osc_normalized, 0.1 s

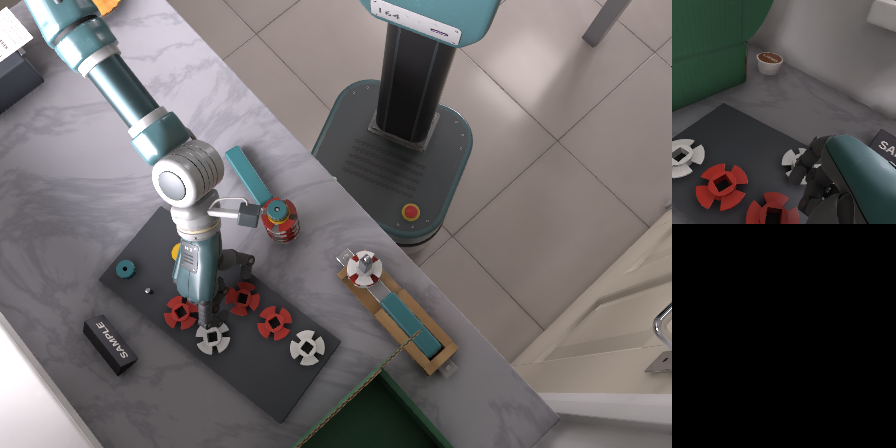R 545 -76 32, 1 43 -90, 100 -4 -1, 33, tips 15 13 110, 15 80 110, 6 44 74, -10 41 65, -22 39 59. Camera 609 119 981, -23 -11 -97, -40 92 -1

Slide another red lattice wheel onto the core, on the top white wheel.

[-0.003, 0.017, -0.027, 0.000, 0.000, 0.000, 0.31, 0.000, 0.000, 0.000, 0.000, 0.000, 0.000, 0.000, 0.000, 0.000, 0.000, 0.000, 0.000, 0.000, 0.000, 0.000]
